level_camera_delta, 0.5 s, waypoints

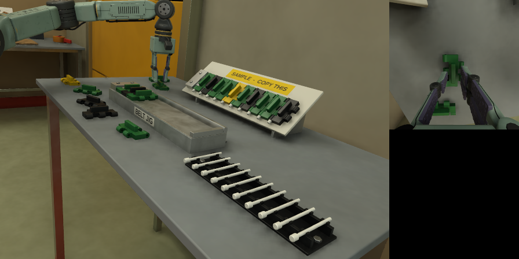R -110 224 1196, 0 100 0, -93 0 -38, 28. Base. Camera 269, 4 34 94, 99 -11 0

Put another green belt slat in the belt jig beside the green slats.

R502512500500500500478 B500500500
